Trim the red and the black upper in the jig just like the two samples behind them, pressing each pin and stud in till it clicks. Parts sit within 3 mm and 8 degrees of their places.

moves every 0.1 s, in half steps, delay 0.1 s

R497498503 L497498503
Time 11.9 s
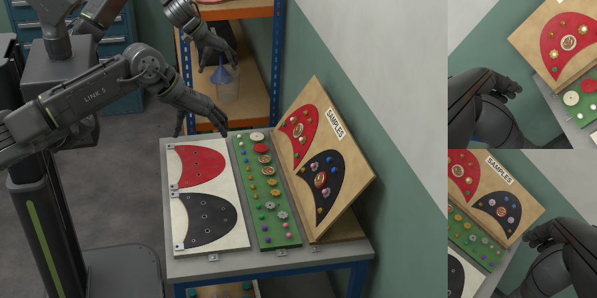C537 R486651468500600500599500517081t513490603i518589604m503590605r489590602l476588586e399629431 L495672577500600500401500483080t513510603i518411604m503410605r489410602l476412586e433613638

Lm500501500
Li498500500m500516499r500509501l500502501
L498500501i497500500m500537488r500536496l502520506
Li496500500m501546468r502553473l505545497
Li497500500m502534464r502542457l506551473
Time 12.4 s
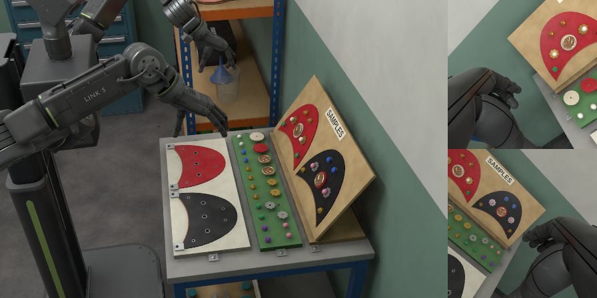C537 R486651468500600500599500517081t513490603i518589604m503590605r489590602l476588586e399629431 L495672577500600500401500483068t513510603i515411604m504449591r489449595l479436591e433613638

Lm501514474r502518463l503530461
Ll502509469
Lm500501494l500500489
Lr500500496l501500496
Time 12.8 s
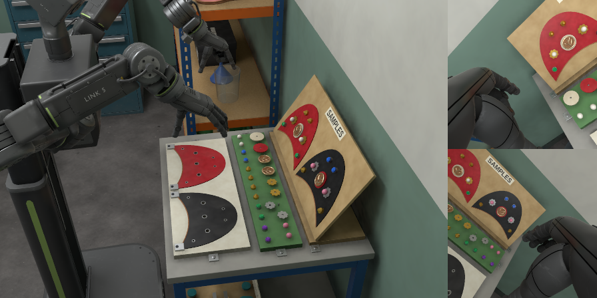C537 R486651468500600500599500517081t513490603i518589604m503590605r489590602l476588586e399629431 L495672577500600500401500483061t513511603i513411604m505463565r491467559l482468552e433613638

R498496501 L497496503r500500498
R498488501e502490499 L497488503r500500498e500490500
R496476501e500478500 L497476503l500500499e500478500
R497464503e500464500 L496464501e502464499
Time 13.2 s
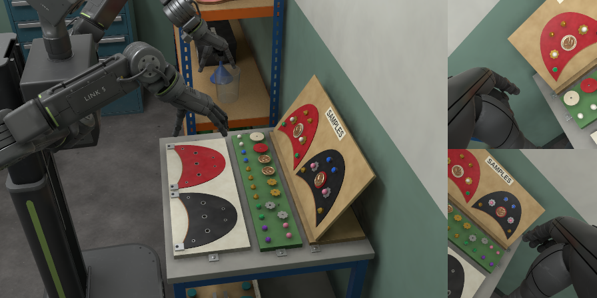C537 R487649468500600500599500517081t513490603i518589604m503590605r489590602l476588586e399628431 L495670577500600500401500483060t513511603i513411604m505464563r492467556l482467550e433611638

R497454503e500454500 L496454501e502456499
R497442503e502448501 L498444501e500450500
R498438501e502446501 L499438502e498448501
R498438501e502446501 L499438502e498448501
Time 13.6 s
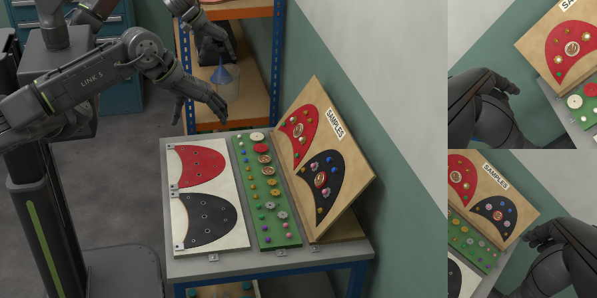C537 R486640468500600500599500517081t513490603i518589604m503590605r489590602l476588586e400619432 L495661577500600500401500483060t513511603i513411604m505464563r492467556l482468550e433603638

R497442503e502448501 L497442503e500448500
R497448503e502448499 L496448501e502450499
R497448503e502448499 L498450501e502448499
R498448501e502448499 L498448501e502448499
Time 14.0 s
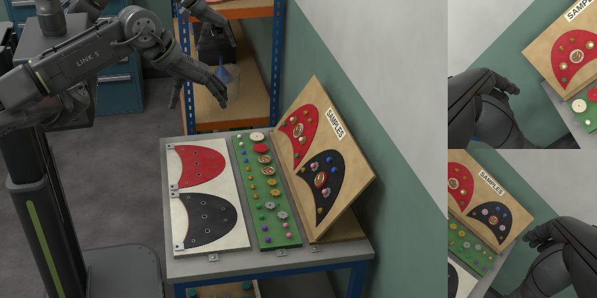C537 R486630468500600500599500517081t513490603i518589604m503590605r489590602l476588586e400610432 L495651577500600500401500483060t513511603i513411604m505464563r492467556l482468550e433594638

R498444501e502446499 L499446502e500448500
R497446503e500448500 L497446503e500448500
R497446503e500448500 L497446503e500448500
R497448503e500448500 L497448503e502448499
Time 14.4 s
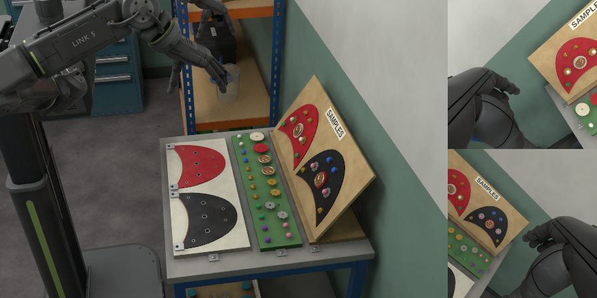C537 R486622468500600500599500517081t513490603i518589604m503590605r489590602l476588586e400601432 L495643577500600500401500483060t513511603i513411604m505464563r492467556l482468550e432585638

R497446503e502448499 L496448501e502448499
R497446503e502448499 L498448501e502448499
R497446503e502448499 L498446501e502448499
R496448501e500446500 L497446503e500448500
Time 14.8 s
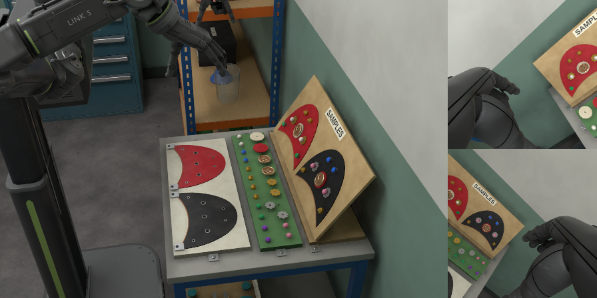C537 R486613468500600500599500517081t513490603i518589604m503590605r489590602l476588586e400592432 L495634577500600500401500483060t513511603i513411604m505464563r492467556l482468550e433576638

R496446501e500446500 L497446503e500448500
R496446501e500448500 L497448503e500448500
R497446503e502448499 L497448503e502448499
R497446503e502446499 L496446501e502448499
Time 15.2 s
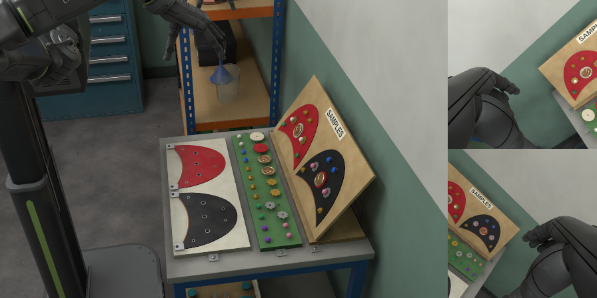C537 R486604468500600500599500517081t513490603i518589604m503590605r489590602l476588586e400583432 L495625577500600500401500483060t513511603i513411604m505464563r492467556l482468550e433567638

R499448502e502446499 L496448501e502448499
R499454502e499450498 L499456502e504450499
R496466501e499460498 L497468503e504458499
R496480501 L497480503e504474499
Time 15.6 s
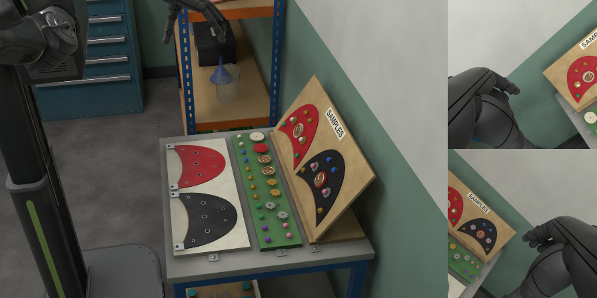C537 R487596468500600500599500517081t513490603i518589604m503590605r489590602l476588586e400575432 L495617577500600500401500483060t513511603i513411604m505464563r492467556l482468550e433558638

hold
hold
R497496503
hold
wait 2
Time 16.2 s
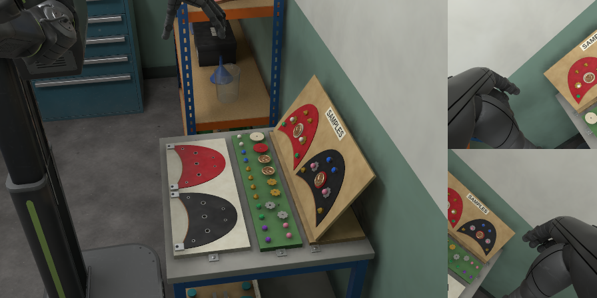C537 R487595468500600500599500517081t513490603i518589604m503590605r489590602l476588586e399573431 L495616577500600500401500483060t513511603i513411604m505464563r492467556l482468550e433557638

B500497499
B500491496
L498498499 B500481492
B500472487
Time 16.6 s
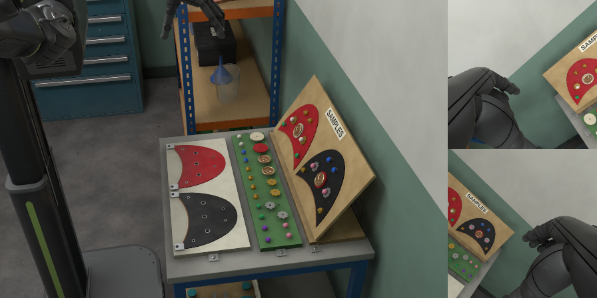C537 R486594464500600500599500516081t513490603i518589604m503590605r489590602l476588586e399573427 L496616574500600500401500484060t513511603i513411604m505464563r492467556l482468550e435557633

B500463483
B500457480
B500451478
B500447476
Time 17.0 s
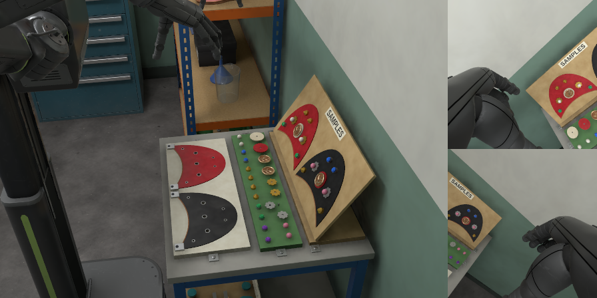C537 R484595435500600500600500509081t513490603i518589604m503590605r489590602l476588586e394573409 L501616543500600500400500491060t513511603i513411604m505464563r492467556l482468550e443557612

B499444475
B499443475
B500444475
B500446476
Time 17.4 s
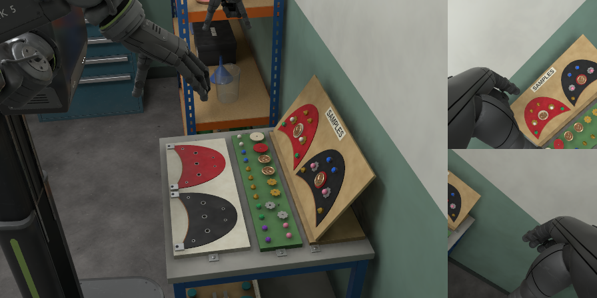C537 R479595407500600500600500503081t513490603i518589604m503590605r489590602l476588586e387573384 L503616514500600500400500497060t513511603i513411604m505464563r492467556l482468550e451557583

B499450477
B499456480
B500463483
B501470487
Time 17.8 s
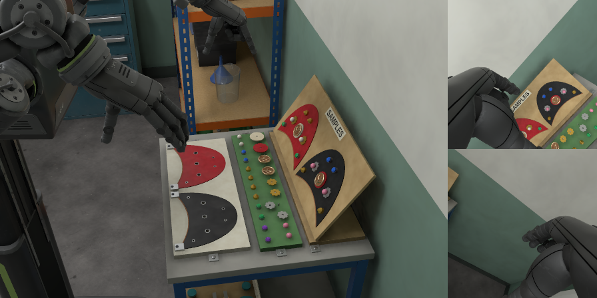C537 R473595381500600501600500496081t513490603i518589604m503590605r489590602l476588586e380573364 L504616486500600501400500504060t513511603i513411604m505464563r492467556l482468550e456557560

B500479491
B500489495
hold
hold
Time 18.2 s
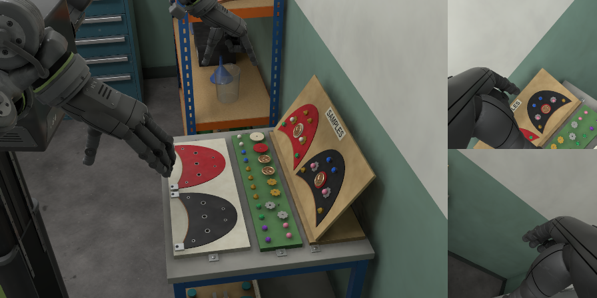C537 R471595373500600501600500495081t513490603i518589604m503590605r489590602l476588586e378573358 L504616478500600500400500505060t513511603i513411604m505464563r492467556l482468550e457557553

hold
hold
hold
hold
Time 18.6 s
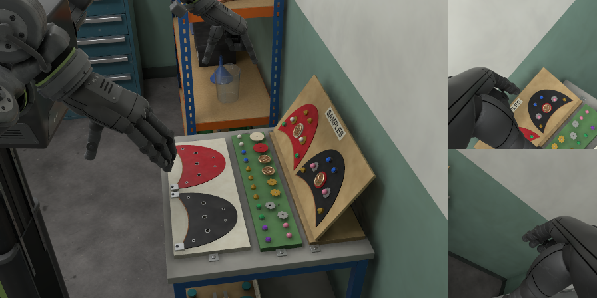C537 R471595375500600500600500494081t513490603i518589604m503590605r489590602l476588586e378573358 L504616480500600500400500505060t513511603i513411604m505464563r492467556l482468550e457557552

hold
hold
hold
hold
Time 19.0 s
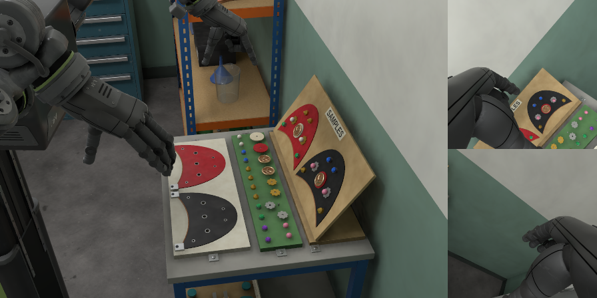C537 R471595374500600500600500495081t513490603i518589604m503590605r489590602l476588586e378573358 L504616479500600500400500505060t513511603i513411604m505464563r492467556l482468550e457557552

hold
hold
E501500
E515503
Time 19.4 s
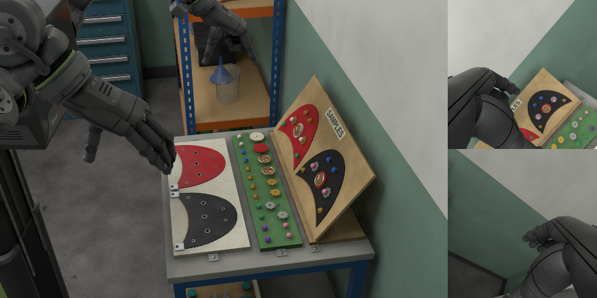C537 R471595374500600500600500495081t513490603i518589604m503590605r489590602l476588586e378573358 L504616479500600500400500505060t513511603i513411604m505464563r492467556l482468550e457557552

E542508
E576515
E606521
E627526
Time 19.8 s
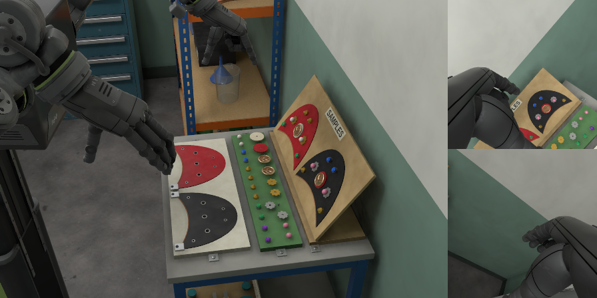C537 R471595374500600500600500495081t513490603i518589604m503590605r489590602l476588586e378573358 L504616479500600500400500505060t513511603i513411604m505464563r492467556l482468550e457557552

E634527
E626526
E604521
E570514
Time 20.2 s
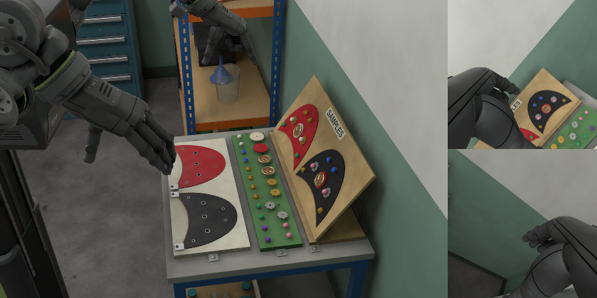C537 R471595374500600500600500495081t513490603i518589604m503590605r489590602l476588586e378573358 L504616479500600500400500505060t513511603i513411604m505464563r492467556l482468550e457557552

hold
hold
hold
hold
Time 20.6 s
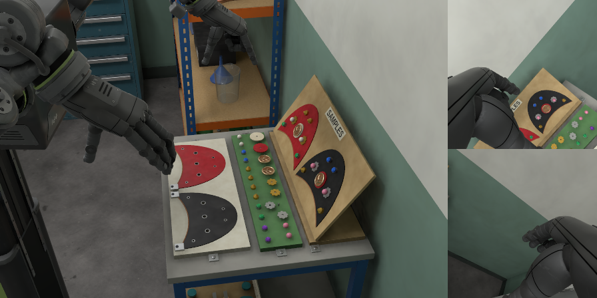C537 R471595374500600500600500495081t513490603i518589604m503590605r489590602l476588586e378573358 L504616479500600500400500505060t513511603i513411604m505464563r492467556l482468550e457557552

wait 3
L496500503
L496504498499504502500
L494508490499510502500e515516501
L492516480500516504500e526528502
L489522472499524506500e535540501
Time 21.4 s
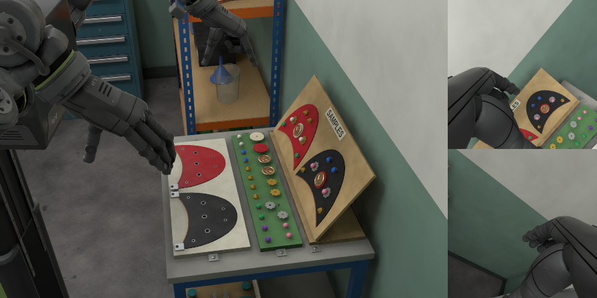C537 R471595374500600500600500495081t513490603i518589604m503590605r489590602l476588586e378573358 L503617477499600500401499510060t513511603i513411604m505464563r492467556l482468550e459559552

L486530464496532509500e543554503
L484534456493538510500e551570505
L481536453491542509500e555584507
L481536453488544507500e556600508
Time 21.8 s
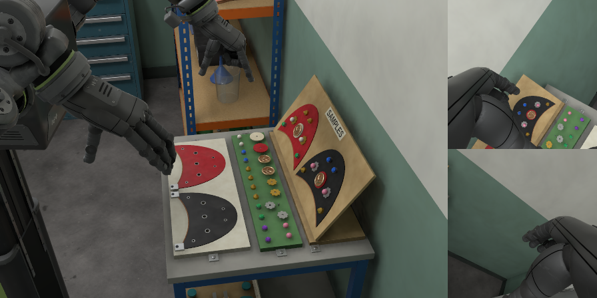C537 R471595374500600500600500495081t513490603i518589604m503590605r489590602l476588586e378573358 L501622471494600499404494528060t513511603i513411604m505464563r492467556l482468550e467570553

L484536455483546507500e553614510
L489536459479546506500e548628512
L496534467476544504500e539640512
L504534478475540501500e527652518
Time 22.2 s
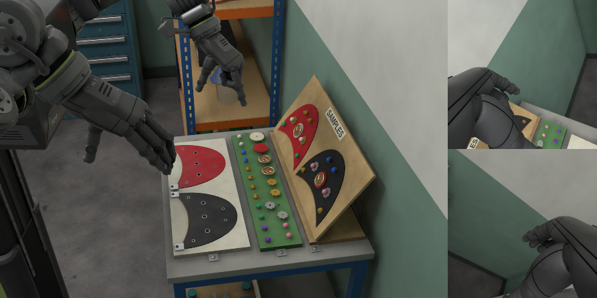C537 R471595374500600500600500495081t513490603i518589604m503590605r489590602l476588586e378573358 L499628462488599493415494553060t513511603i513411604m505464563r492467556l482468550e475590554

Re504500500 L515536492472534498500e514662518
L527542509471526495500e496668522
L538550527472518493500e478672523
L548562548476510490500e460664527
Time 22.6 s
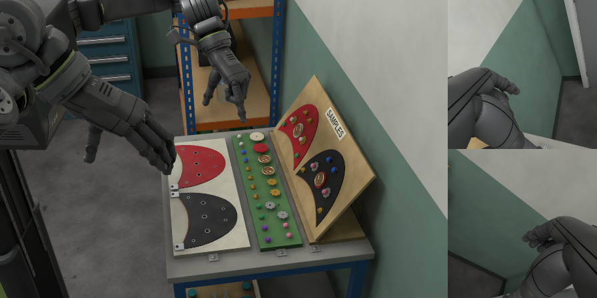C537 R471595374500600500600500495081t513490603i518589604m503590605r489590602l476588586e378573358 L502635460487597479428505569060t513511603i513411604m505464563r492467556l482468550e476618558

L552578566480504490500e442660527
L553592586486496488500e426650528
L551608605492490489500e413640528
L543620621501486489500e401626529
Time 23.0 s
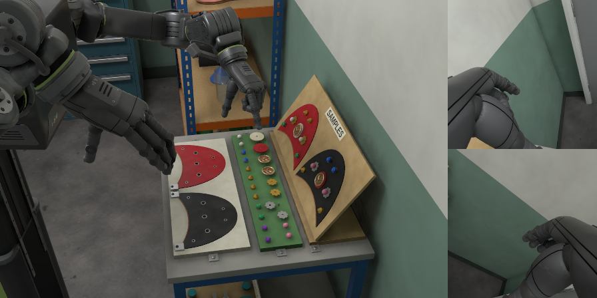C537 R471595374500600500600500495081t513490603i518589604m503590605r489590602l476588586e378574358 L513650473493594468429518568060t513511603i513411604m505464563r492467556l482468550e465644563

L531630633509484491500e393608528
L515634641515482492500e388592528
L501634648521482494500e388576528
L488630648524484496500e391560527
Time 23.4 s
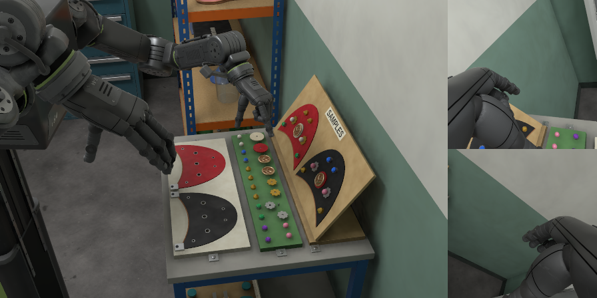C537 R471595374500600500600500495081t513490603i518589604m503590605r489590602l476588586e378574358 L517673497500596474424517562060t513511603i513411604m505464563r492467556l482468550e446661568

L476622644527486500500e397546523
L468610634526488502500e405532520
L463594622526490502500e415522519
L462578606525492503500e429514517
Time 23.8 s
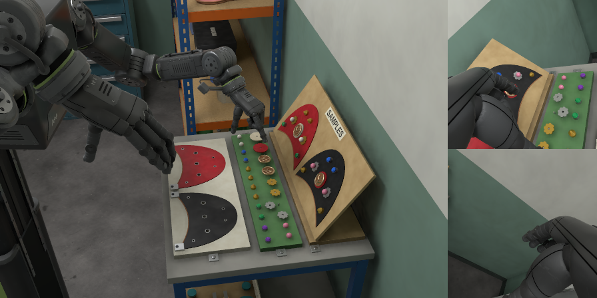C537 R471595374500600500600500495081t513490603i518589604m503590605r489590602l476588586e378573358 L514691519502599486420510559060t513511603i513411604m505464563r492467556l482468550e429668572

L462560586522494504500e443510512
L469544567516496503500e458506508
L478528545513498502500e472504506
L488514525
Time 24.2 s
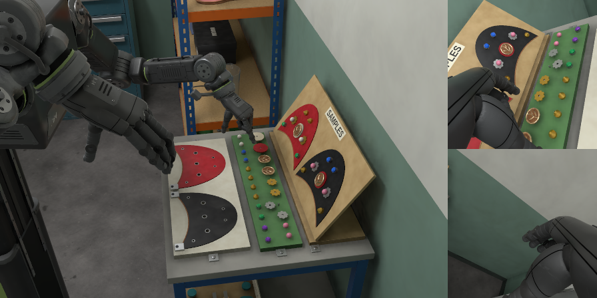C537 R471595374500600500600500495081t513490603i518589604m503590605r489590602l476588586e378573358 L508701534500600498418502557060t513511603i513411604m505464563r492467556l482468550e420669574

hold
L496500503
hold
hold
hold
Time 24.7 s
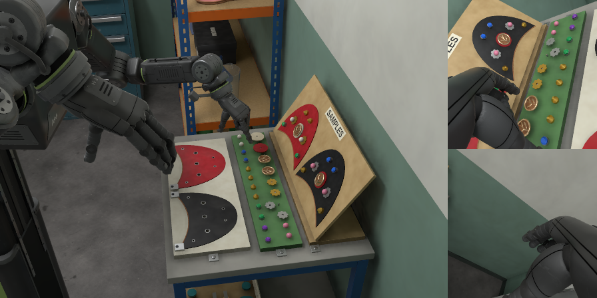C537 R471595374500600500600500495081t513490603i518589604m503590605r489590602l476588586e378573358 L507702536500600500418500557060t513511603i513411604m505464563r492467556l482468550e419669574

hold
hold
hold
L497498501
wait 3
L501498498500502500500t500494501i500506501
L506500496500504500500t500491500i500511498
L513500495500506500500t500489495i500512493
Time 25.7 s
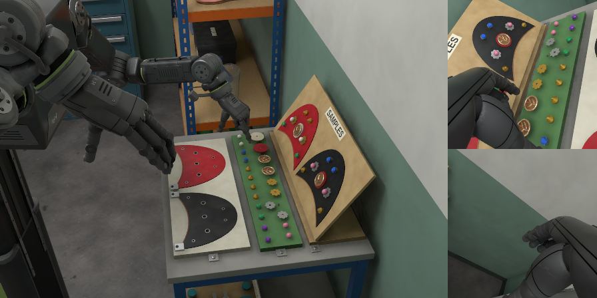C537 R471595374500600500600500495081t513490603i518589604m503590605r489590602l476588586e378573358 L507702536500600500418500557055t513507604i513416605m505464563r492467556l482468550e420669574

L517500493500508500500t500487488i500512487
L523500489500508500500t500489488i500510490
L526502488500508500500t500489491i500510494
L526512488498508499500t500494498i499500500
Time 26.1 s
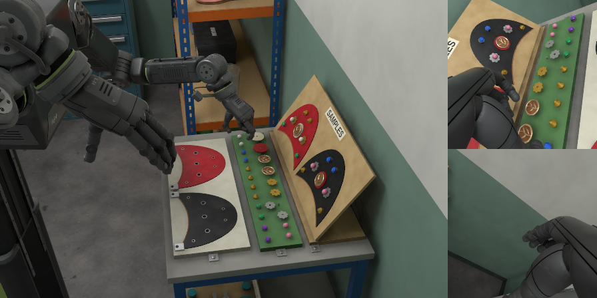C537 R471595374500600500600500495081t513490603i518589604m503590605r489590602l476588586e378573358 L511702534500600500420500561030t513491593i513432592m505464563r492467556l482468550e425669573

L522526491498508499500t500494499i501506498m500500498r500499499l500500499
L519540494500508500500t500498499i500503499m501500500l500499500
L513548495500506500500t501497498i501505498
L509554495500506500500t501486496i502513496m500500498r500500498l500500499
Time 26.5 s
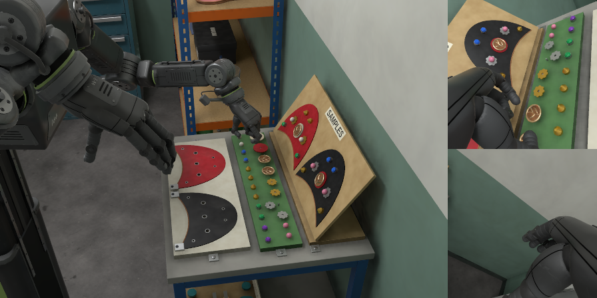C537 R471595374500600500600500495081t513490603i518589604m503590605r489590602l476588586e378573358 L515707532499600500424500564021t513485591i514438591m505464562r492466555l482467550e428670570

L505554498501506498500t500498500i500501501m499500500r500500501l500500501
L503554499501508498500t501495499i501506499m500500499r500501500l501500500
L501552498501508498500t500505502i499494502m500500501r500500501l500500501
L500548500500508500500t500504501
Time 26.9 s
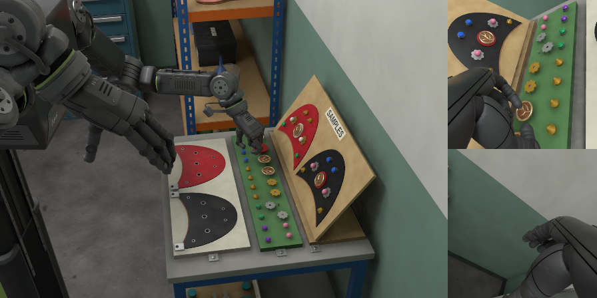C537 R471595374500600500600500495081t513490603i518589604m503590605r489590602l476588586e378573358 L516717532500600500426500568011t514478589i515444590m505464561r492466555l482467550e429671567

L500542500500508500500
L499536502500508500500
L497532501498506499500
L497526501500506500500
